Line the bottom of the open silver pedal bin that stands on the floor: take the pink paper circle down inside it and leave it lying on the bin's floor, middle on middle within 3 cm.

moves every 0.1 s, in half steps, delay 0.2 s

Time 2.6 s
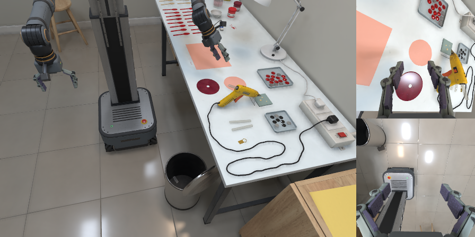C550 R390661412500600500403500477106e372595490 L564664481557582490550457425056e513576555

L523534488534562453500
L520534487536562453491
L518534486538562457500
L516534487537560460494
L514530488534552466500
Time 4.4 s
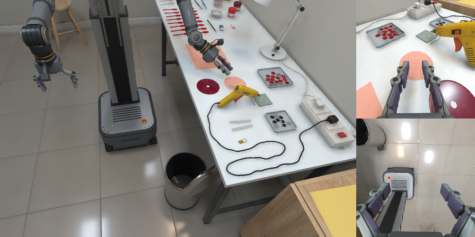C550 R390661412500600500403500477106e372595490 L574678476578550462457500410030e500588542

hold
L498496501
R498502501
R498506501e500506500 Le502504508
R498512501e500512500
R496516502e500520500 Le506512520
R497520504e500524500 L499496503e508514523
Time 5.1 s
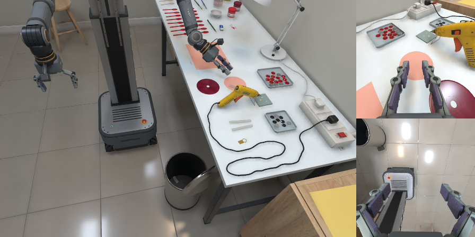C550 R390662412500600500403500477106e372595490 L574678476578550462457500410030e500588542

R499526503e500528500 Le509516525
R499532503e500532500 L498496501e511518528
R498536501e499538498 Le512522530
R498540501e499542498 Le515524533
R498542501e499546498 Le517524532
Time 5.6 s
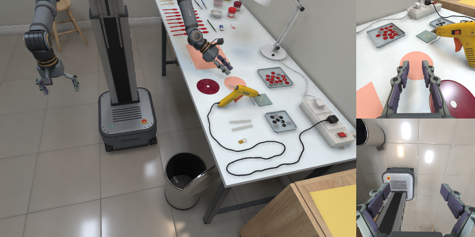C550 R390667412500600500403500477106e372600490 L574678476578550462457500410030e501591547

R498546501e500548500 Le520524533
R498550501e500550500 Le523524531
R498552501e500552500 Le525524530
R498554501e500552500 Le528522528
R498554501e500552500 Le529520525
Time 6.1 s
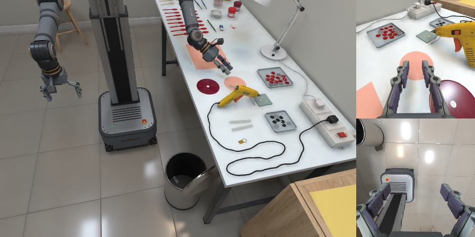C550 R390675412500600500403500477106e372610490 L574678476578550462457500410030e505596554

R498556501e500552500 Le533518523
R498556501e500552500 Le534516521
R498556501e500552500 Le537514519
R498554501e500552500 Le540510515
R498552501e500552500 Le542508511
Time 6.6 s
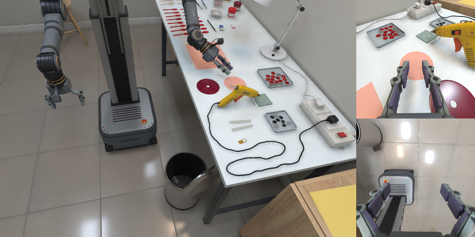C550 R390689412500600500403500477106e372621490 L574678476578550462457500410030e511600560

R498550501e500552500 Le547504507
R498548501e500552500 Le549500503
R499544503e499552503 Le554494499
R499540503e499552503 Le557488492
R499538503e499548503 Le556484486
